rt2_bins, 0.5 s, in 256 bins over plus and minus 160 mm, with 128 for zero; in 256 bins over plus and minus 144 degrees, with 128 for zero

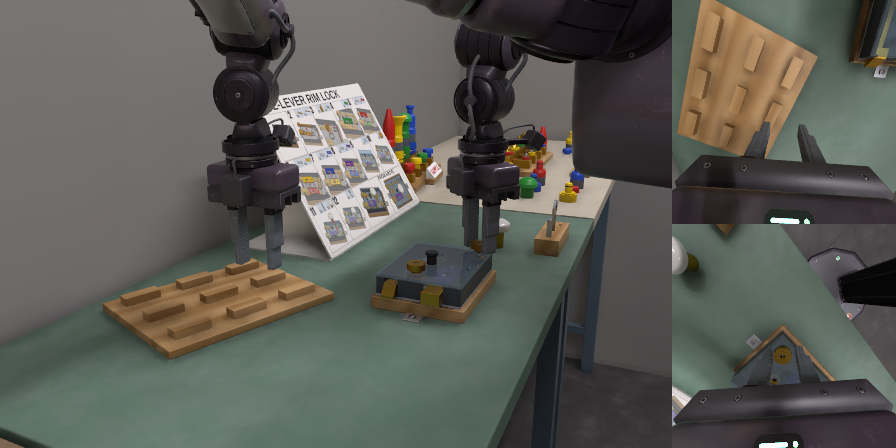R 336 -19 918, -1 0 -100, -97 26 1, 32. L 446 297 943, 0 -1 -100, -93 -37 1, 39. Base. Camera -214 708 1208, 74 -61 -28, -64 -77 -2

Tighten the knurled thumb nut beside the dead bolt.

0 128 128 128 128 128 185 181 128 128 128 128 128 128 165 128 128 128
